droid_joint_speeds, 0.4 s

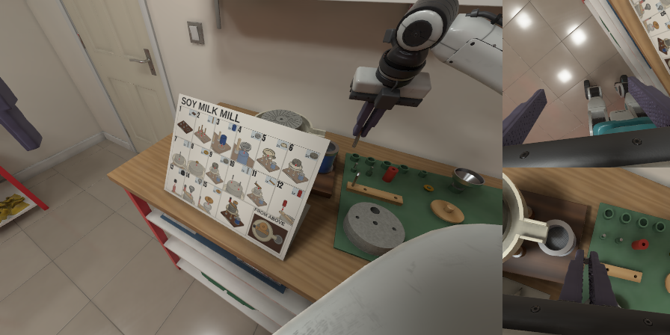R joints 117 91 -96 114 79 -102 67, 388 -519 204, 23 -25 -94, -74 -67 0, 9. L joints 146 27 -116 85 -43 98 -129, 416 146 373, 0 0 -100, 0 -100 0, 128. Torso joints 399. Base. Head -30 43. Camera 142 -41 493, 63 -37 -68, -50 -87 0

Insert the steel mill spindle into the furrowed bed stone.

[-0.07, -0.61, 0.10, -0.38, 0.17, 0.11, -0.26, 1.00, 0.00, 0.00, 0.00, 0.00, 0.00, 0.00, 0.00, 0.00, 0.000, 0.000, 0.000, 0.000, 0.00, 0.00]
